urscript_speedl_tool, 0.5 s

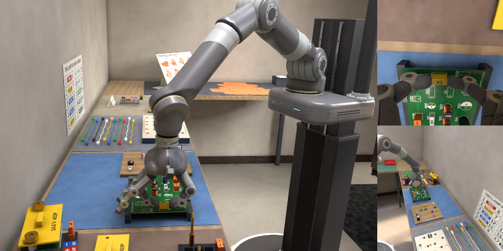R -52 489 864, -4 100 0, -99 -4 -11, 23, tips 0 -25 158, 30 115 164, 0 21 160, -30 116 165. Base. Camera 518, 1 29 96, 100 -3 0

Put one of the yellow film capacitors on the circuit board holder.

speedl(in_tool([0.000, 0.000, 0.007, 0.00, 0.00, 0.00]), a=5)
rq_move(218)
set_thumb([0.000, -0.003, 0.001])
set_index([0.000, 0.000, 0.000])
set_middle([0.000, 0.004, 0.001])
set_ring([0.000, -0.006, 0.004])
set_base([0.000, 0.000, 0.000])
